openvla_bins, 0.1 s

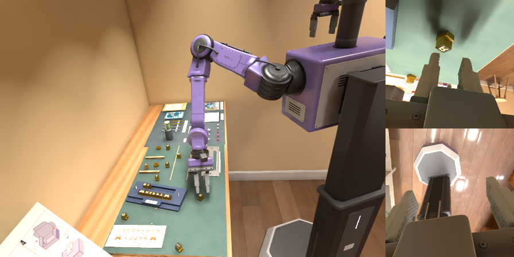R 602 -446 1090, 11 86 50, 96 -23 18, 94. L 39 236 912, 8 100 -2, 99 -8 -6, 28. Base. Camera 729, -11 -86 -50

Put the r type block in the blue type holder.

128 128 128 128 128 128 255 128 129 128 139 105 119 77 128 128 128
